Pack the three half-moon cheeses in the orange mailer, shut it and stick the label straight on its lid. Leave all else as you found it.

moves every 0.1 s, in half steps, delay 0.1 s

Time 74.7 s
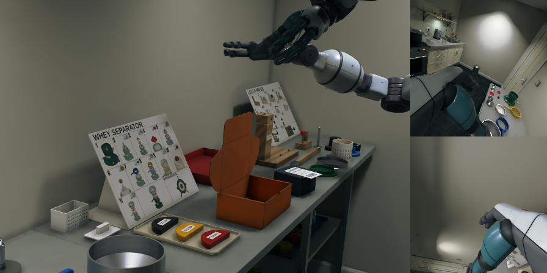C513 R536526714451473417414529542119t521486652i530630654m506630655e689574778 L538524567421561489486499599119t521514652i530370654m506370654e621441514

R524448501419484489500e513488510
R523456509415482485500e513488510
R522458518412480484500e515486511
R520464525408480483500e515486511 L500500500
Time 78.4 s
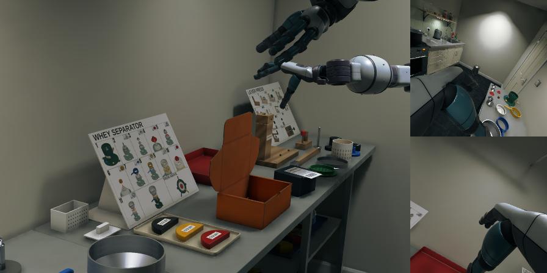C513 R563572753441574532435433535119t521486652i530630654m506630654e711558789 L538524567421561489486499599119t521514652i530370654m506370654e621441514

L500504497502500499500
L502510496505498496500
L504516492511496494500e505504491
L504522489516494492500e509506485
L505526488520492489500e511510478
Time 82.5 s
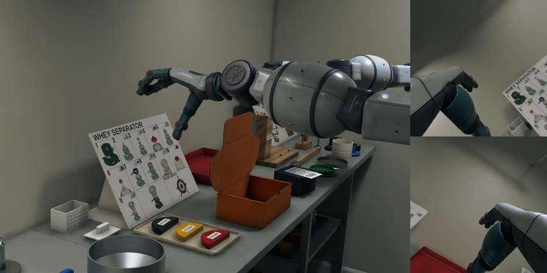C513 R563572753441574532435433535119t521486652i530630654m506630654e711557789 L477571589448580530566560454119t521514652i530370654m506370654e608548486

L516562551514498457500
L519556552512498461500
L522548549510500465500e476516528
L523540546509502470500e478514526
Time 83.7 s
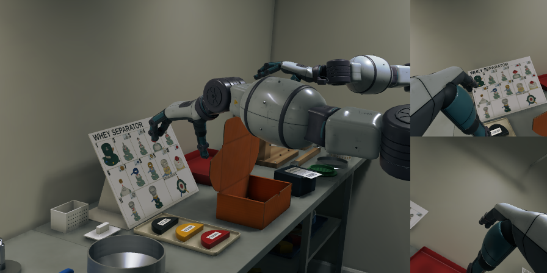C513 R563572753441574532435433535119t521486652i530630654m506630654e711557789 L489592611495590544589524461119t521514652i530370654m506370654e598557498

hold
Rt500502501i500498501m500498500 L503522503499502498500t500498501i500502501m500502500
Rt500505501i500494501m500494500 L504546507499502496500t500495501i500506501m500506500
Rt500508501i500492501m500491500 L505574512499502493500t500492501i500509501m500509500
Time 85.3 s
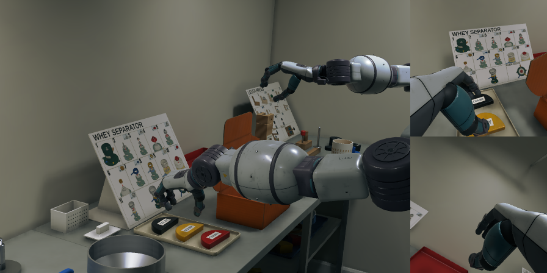C513 R563572753441574532435433535044t522525653i530590655m506588655e711557789 L493640618511589545589511456062t521483653i530401655m506400654e597576511

Rt500509498i500490498m500496499 L502500499t500500499i500501500m500501500
Rt500501500i500498500m500498500 Lt500506501i500496501e496492498
Rt500502500i500498500m500499500
Rt500508499i500496499m500497499 L500502500i500497500
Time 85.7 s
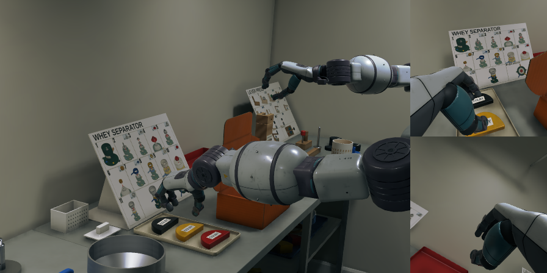C513 R563572753441574532435433535033t522531652i530583654m506585654e711557789 L493640618511589545589511456055t522479653i530404655m506402654e597576511

Rt500500501i500502500m500501500 L505516506t500501500
L512530511
L512542511
L508546506
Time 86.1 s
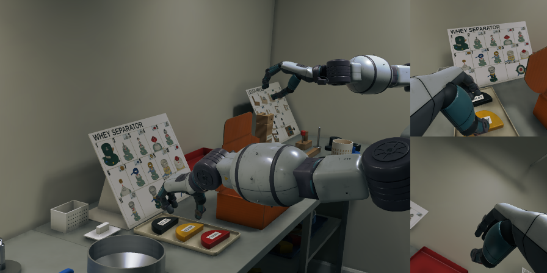C513 R563572753441574532435433535033t521531653i530584654m506586654e711557789 L494643619511589545589511456060t521483653i530401655m506402654e597577512

L503542503
L501534502
L500520500500498500500
hold
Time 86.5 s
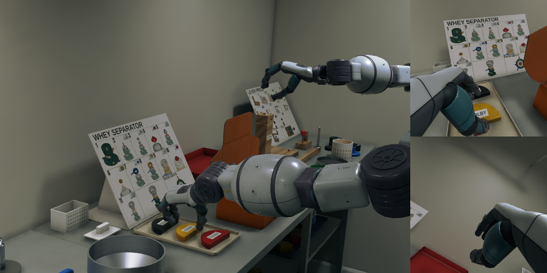C513 R563572753441574532435433535036t521530654i530586654m506586654e711557789 L495652620511589545589511456061t521483653i530401655m506402654e598581514

hold
hold
L500502500
L500504500
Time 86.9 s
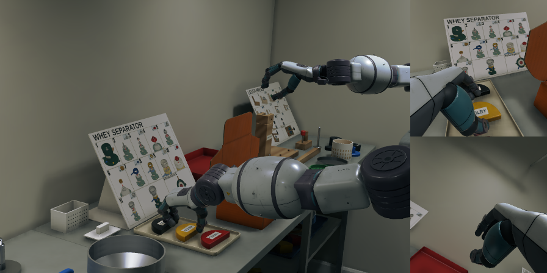C513 R563572753441574532435433535036t521530654i530586654m506586654e711557789 L495652620511589545589511457061t521483653i530401655m506402654e599581514

L500508500
L500510500
L500510500
L500508500
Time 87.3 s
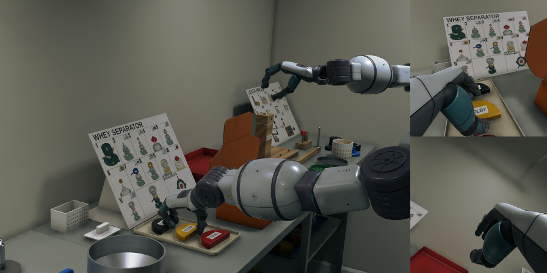C513 R563572753441574532435433535036t521530654i530586654m506586654e711557789 L495654620511589545589511457060t521483653i530401655m506402654e599582515

L500510500
L500514500m499499501
L500500500500500500500
Lm499498501
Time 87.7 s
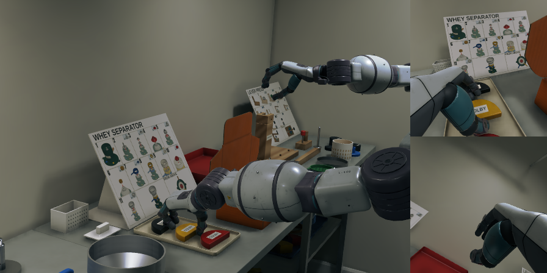C513 R563572753441574532435433535036t521530654i530586654m506586654e711557789 L495655620511589545589512457060t522482653i530401655m506402655e599582515

hold
L498500501
hold
hold
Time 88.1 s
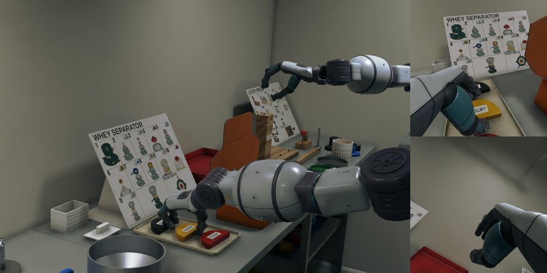C513 R563572753441574532435433535036t521530654i530586654m506586654e711557789 L495655620511589545589512457061t522483653i530401655m505401655e599582515

Lt500499500i500501500m500501500
L498500501499500498500t500496500i500504500m500505500
Lt500492500i500508500m500509500
Lt499490500i500510500m500506500
Lt499500500i500505500m500502500
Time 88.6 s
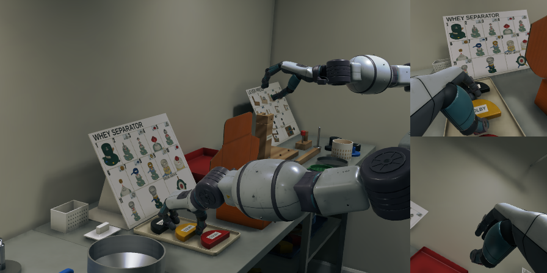C513 R563572753441574532435433535036t521530654i530586654m506586654e711557789 L495655620511589545589511457051t522478653i530407655m505406655e599582515

L502500499t499500500i500501500m500502499
Lt500496499i500501500m500504499
Lt501491499i500504499
Lt501490499i500505499m501505499
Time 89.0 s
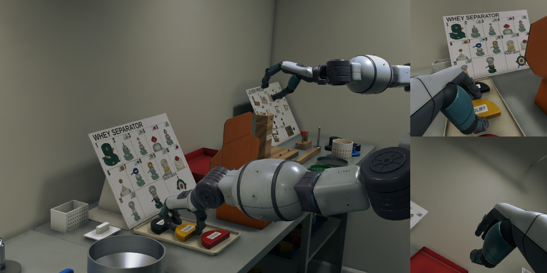C513 R563572753441574532435433535036t521530654i530586654m506586654e711557789 L495654620511589545589511457049t522479654i530410655m505407655e599582515

hold
Lt500490498i500504499m501507498
hold
hold
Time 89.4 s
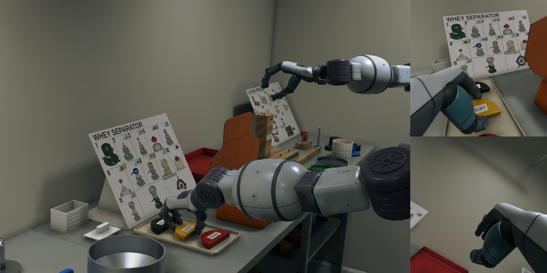C513 R563572753441574532435433535036t521530654i530586654m506586654e711557789 L495654620511589545589511457046t522477653i530413654m506407655e599582515

hold
hold
L500492500
L500478500
L498464501
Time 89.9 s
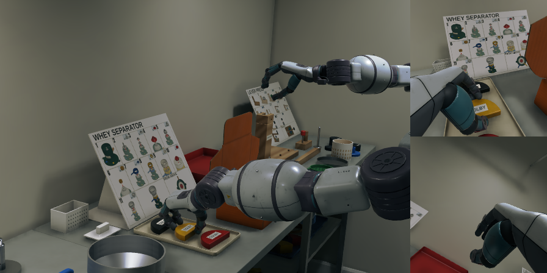C513 R563572753441574532435433535036t521530654i530586654m506586654e711557789 L495654620511589545589511457045t523476653i530415653m506406655e599581514

L498456501
L500454500
L500456500502502499500
L500468500
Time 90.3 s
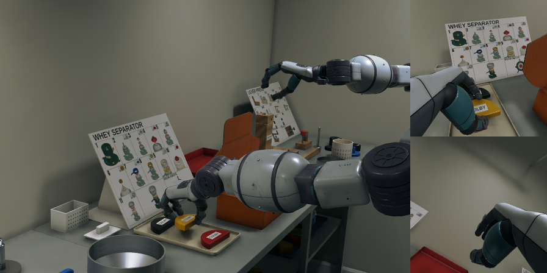C513 R563572753441574532435433535036t521530654i530586654m506586654e711557789 L495645620511589545589511457045t523476653i530415653m506406655e598578512

hold
hold
L500500500
hold
